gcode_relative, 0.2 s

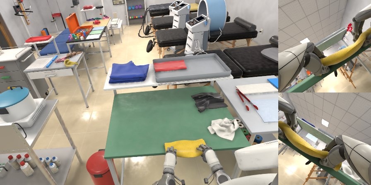R 590 -34 14, 84 16 -51, 50 10 86, 9, tips 16 35 135, 26 60 137, 7 60 137, -11 57 133. L 598 135 13, 82 -25 -52, -49 15 -86, 11, tips 16 -34 135, 25 -61 137, 7 -62 137, -11 -58 133. Base. Camera -134 304 1028, 82 1 -57, -6 -99 -10

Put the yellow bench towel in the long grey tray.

T1 G91 G1 X-0.3 Y-0.1 Z0.3 A0.0 B0.0 C0.0 S0.0
T1 M100 (thumb) 3.1 24.6 -12.5
T1 M100 (index) -3.9 -14.0 -7.2
T1 M100 (middle) -0.7 -7.8 -4.6
T1 M100 (ring) -0.1 -2.8 -1.7
T2 G91 G1 X-0.2 Y0.3 Z0.5 A0.0 B0.0 C0.0 S0.0
T2 M100 (thumb) 3.2 -23.3 -12.5
T2 M100 (index) -2.7 13.0 -7.0
T2 M100 (middle) -0.5 7.3 -4.0
T2 M100 (ring) -0.1 2.8 -1.8
